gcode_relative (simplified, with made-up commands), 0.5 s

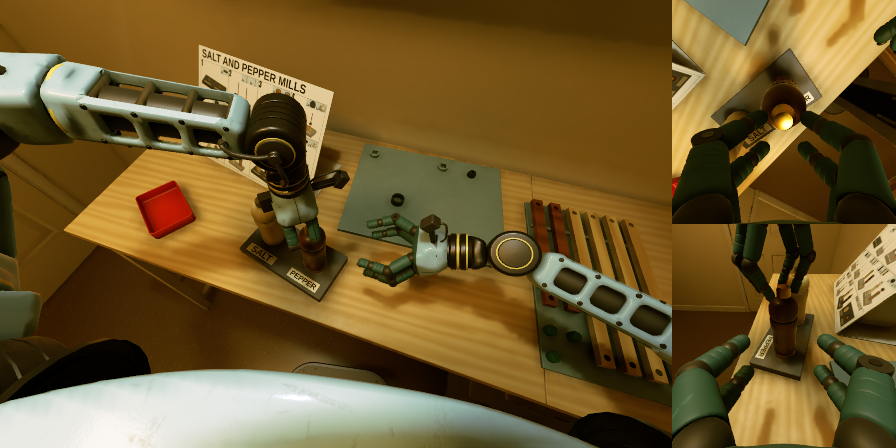R 360 -29 158, 12 92 -38, 99 -13 0, 66, tips 19 -41 131, 19 41 131, -19 41 131, -19 -41 131. L 366 107 181, 0 -1 -100, -89 -45 0, 31, tips 18 24 131, 19 -24 131, -19 -23 131, -19 23 131. Base. Camera 122 9 608, 53 7 -84, 13 -99 0

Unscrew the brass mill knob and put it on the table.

T1 G91 G1 X0.0 Y0.0 Z0.0 A0.0 B0.0 C0.0 S65.9
T2 G91 G1 X18.4 Y-4.7 Z0.1 A0.3 B0.0 C-58.6 S25.0
T2 M100 (thumb) 0.0 -4.8 0.0
T2 M100 (index) 0.0 5.9 0.0
T2 M100 (middle) 0.0 4.2 0.0
T2 M100 (ring) 0.0 -4.2 0.0
